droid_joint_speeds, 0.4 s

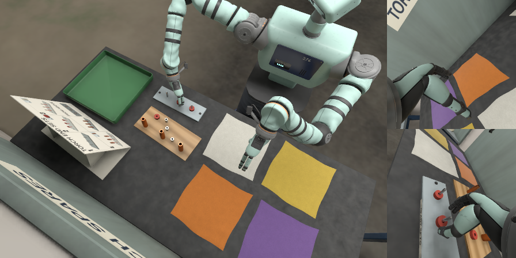R joints 18 109 -51 114 151 -25 -65, 346 -422 50, 0 0 -100, 71 71 0, 46, tips 13 10 104, 17 69 105, 3 69 105. L joints 76 6 -24 85 76 -147 104, 552 -19 267, 0 0 -100, -100 0 0, 81, tips 13 10 103, 18 -89 104, 3 -89 105. Torso joints 280. Base. Camera 874 -79 1028, -38 -19 -91, -47 88 2

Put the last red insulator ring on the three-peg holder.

[0.09, 0.26, 0.15, 0.01, 0.19, -0.21, 0.25, 0.42, 0.000, 0.000, 0.000, 0.000, 0.000, 0.000, 0.000, 0.000, 0.000, 0.00, 0.00, 0.00, -0.01, -0.01, 0.01, -0.01, 0.00, 0.000, 0.000, 0.000, 0.000, 0.000, 0.000, 0.000, 0.000, 0.000, 0.000, 0.000, 0.000, 0.000]
